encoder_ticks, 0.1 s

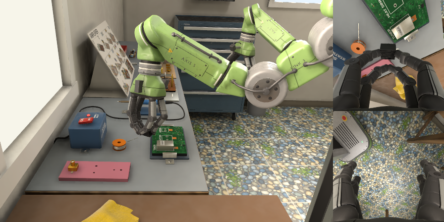R joints 31 -40 53 105 123 150 120, 321 -319 96, 10 3 -99, 85 -51 7, 126, tips 18 -74 147, 18 74 147, -18 74 147, -18 -74 147. L joints 5 -4 40 79 102 151 93, 480 296 89, -2 24 -97, -98 21 7, 22, tips 18 18 145, 18 -21 146, -18 -5 145, -18 4 146. Torso joints 735. Base. Camera 189 892 453, 32 -85 -42, -93 -37 4
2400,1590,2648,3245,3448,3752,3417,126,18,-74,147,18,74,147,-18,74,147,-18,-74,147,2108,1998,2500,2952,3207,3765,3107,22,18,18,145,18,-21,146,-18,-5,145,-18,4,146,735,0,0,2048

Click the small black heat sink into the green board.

2400,1590,2648,3245,3448,3752,3417,126,18,-74,147,18,74,147,-18,74,147,-18,-74,147,2042,1985,2546,2896,3055,3888,3224,8,18,-22,119,18,34,102,-18,45,94,-18,-47,93,735,0,0,2048
